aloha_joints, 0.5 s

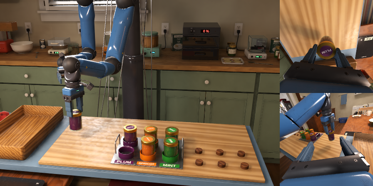R joints -31 -5 105 65 -44 115, 429 158 246, 32 93 -17, 94 -33 0, 86. L joints 20 21 90 0 -109 -90, 534 384 166, 4 1 -100, 93 35 4, 59. Torso joints 788. Base. Camera 1114 1539 731, -60 -71 -36, -76 65 -2
[0.354, 0.368, 1.579, 0.000, -1.904, -1.563, 0.63, -0.542, -0.094, 1.834, 1.133, -0.769, 2.005, 0.92, 0.788, 0.000, 0.000, 0.000]

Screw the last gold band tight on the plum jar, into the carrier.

[0.354, 0.176, 1.826, -0.001, -1.956, -0.881, 0.52, -0.675, -0.041, 1.599, 1.300, -0.574, 1.781, 0.92, 0.788, 0.000, 0.000, 0.000]
